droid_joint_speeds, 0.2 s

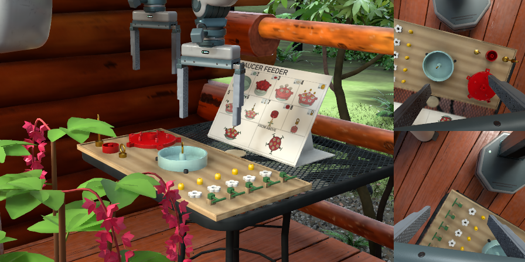R joints -12 103 -22 144 -111 60 -121, 295 -432 976, 0 0 -100, 0 100 0, 128. L joints 89 3 -96 88 -91 83 -95, 566 -101 1024, 0 0 -100, 0 100 0, 128. Torso joints 820. Camera -816 -1031 1292, 84 48 -27, 50 -87 0

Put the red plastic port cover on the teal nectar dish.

[0.01, 0.01, -0.02, -0.01, 0.01, -0.02, -0.01, 0.07, 0.00, 0.00, 0.00, 0.00, 0.01, 0.00, -0.01, 0.05, 0.000]
